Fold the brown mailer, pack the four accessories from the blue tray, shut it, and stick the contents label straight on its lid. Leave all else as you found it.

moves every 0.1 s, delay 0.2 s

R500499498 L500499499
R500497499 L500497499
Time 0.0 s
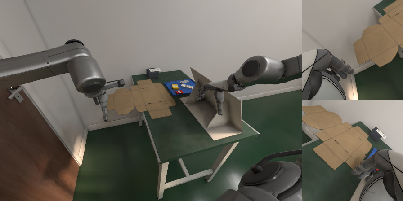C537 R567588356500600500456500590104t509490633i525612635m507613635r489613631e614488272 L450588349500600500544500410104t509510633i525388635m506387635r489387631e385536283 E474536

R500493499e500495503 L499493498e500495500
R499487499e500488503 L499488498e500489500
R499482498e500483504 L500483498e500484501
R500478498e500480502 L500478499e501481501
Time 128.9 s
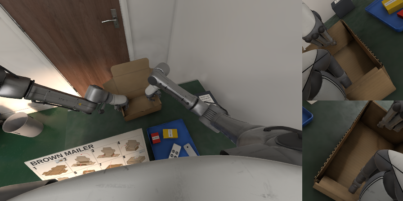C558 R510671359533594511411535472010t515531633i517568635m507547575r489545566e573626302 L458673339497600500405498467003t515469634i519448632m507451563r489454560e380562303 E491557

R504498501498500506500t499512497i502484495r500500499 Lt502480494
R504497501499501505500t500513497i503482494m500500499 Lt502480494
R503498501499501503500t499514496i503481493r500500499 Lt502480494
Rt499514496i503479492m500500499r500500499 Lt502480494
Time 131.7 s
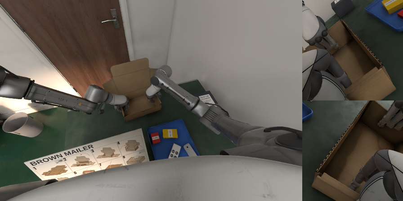C558 R510676359527596509409529470005t516534633i520563633m507547574r489544566e574627301 L457673339497600500405497467003t515469634i519448632m507451563r489454560e380562303 E491557

Rt503530488i500489496m500500497r500501497 Lt502480494
R500500499500500500500t503529488i500488495m500500497r500501497 Lt502480494
Rt503529487m500501497 Lt502480494
Rt503529488 Lt502480494
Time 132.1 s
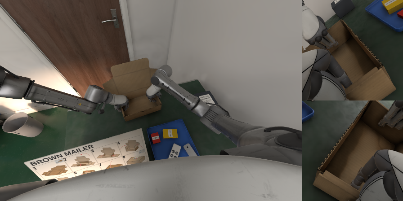C558 R510676359528596509409529470000t516536633i519556631m507547571r489547564e574627301 L458673339497600500405497467003t515469634i519448632m507451563r489454560e380562303 E491557

Rt503529487m500501499r500499498 Lt502480494
Rt503529487 Lt502480494
Rt503524490i502491496 Lt502480494
R500500500t503520493i501495498 Lt502480494
R501498500500500501500t502517494i500498499 Lt502480494
R501493500500500502500t502515495i499499500 Lt502480494
R501488500t502514495i500499500 Lt502480494
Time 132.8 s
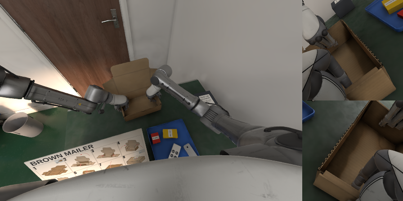C558 R511676359528595509410530469000t516536633i519557632m507548568r489547562e574627301 L458673339497600500405497467003t515469634i519448632m507451563r489454560e380562303 E491557

R501486501499501503500t502516495i500499500 Lt502480494
R503487501498501505500t502516495i500499500 Lt502481494
R504490502498502508500i499500500r500499499 Lt502481495
R505494502497502511500t501515495i501496498 Lt502481495
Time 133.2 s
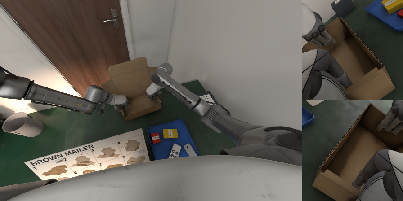C558 R510672359526596509409528468003t516534634i518558632m507549568r489548562e576626302 L458673339498600500406498467003t515468634i519448632m507451563r489454560e380562302 E491557

R506497502496502513500t501516495 Lt502481495
R506497502495503513500t501517495 Lt502481494
R506497502496503510500t502517495 Lt502481494
Rt502518494i499500500m500499498 Lt502481494
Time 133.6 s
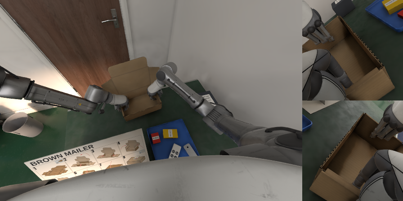C558 R510670359514599505407515468005t515531634i519554630m507550570r489548562e578627300 L458673339498600500405498468003t516468634i519447632m507451564r489454560e380562302 E491557

Rt502519494 Lt502482494
R501500499500500500500t502519494 L501499500500500500500t502482494
Rt502518495m500499498r500499499 Lt502482495
Rt501517495 Lt502482495
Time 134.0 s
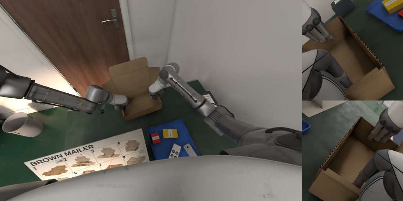C558 R510670359510599504406511468005t515531634i519554631m507551571r489548561e579627299 L458673339497600500405497468003t516467634i519447632m507450565r489454560e380562303 E491557

Rt501517495m500499498r500499500 Lt502482495
Rt501517495 Lt502481495
R500498499499501502500t501517495 Lt502482495
R502497500498502506500t502517495 Lt502482494
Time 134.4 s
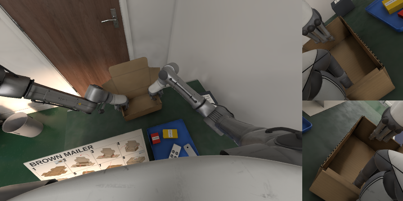C558 R510670358511599504406512467005t515531634i519554631m507551570r489547560e579627299 L458673339497600500405497468003t516468634i519447632m507451565r489454560e380561302 E491557

R505496501496503511500t502517495 Lt502482494
R505500501497503509500t502518495m500499498 Lt502482494
R503506500t502519494m500498499 Lt502483494i502509496
R501507500t502519494m500498499 Lt502483495
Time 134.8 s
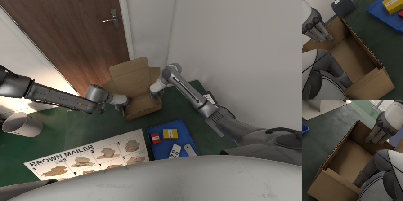C558 R511670358503600501405503469007t515529635i519554631m507552572r489547560e580628297 L458673339497600500405497468002t516467634i519446633m507450566r489454560e380561302 E491557

R501504500499501502500t502519494 Lt502482495
Rt502518495 Lt502482494
Rt502518495 Lt502482494
R500499499500500500500t502518495 L500499499500500500500t502482494
